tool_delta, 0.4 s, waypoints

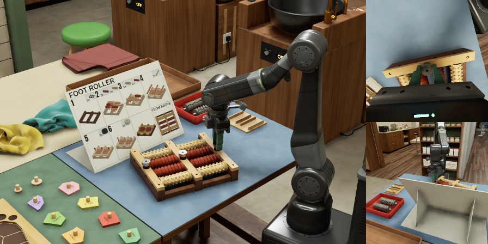R 117 1090 1806, 0 100 0, 28 0 -96, 27. Base. Camera 1168, 0 48 88, 100 1 0

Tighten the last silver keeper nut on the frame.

R501500499500500556510 B500500500
